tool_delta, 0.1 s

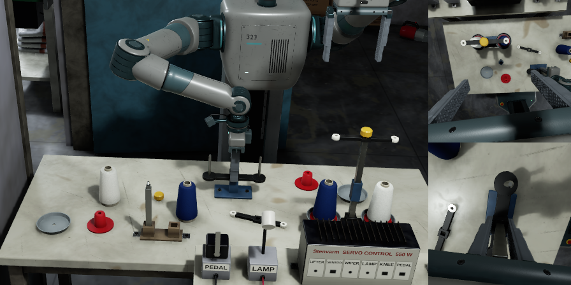R 106 1099 1688, 0 100 0, 1 0 100, 29. L 385 631 1553, 0 100 0, -100 0 -9, 128. Base. Camera 1169, 2 50 86, 100 -4 0

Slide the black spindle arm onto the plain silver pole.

R500500500500500500521
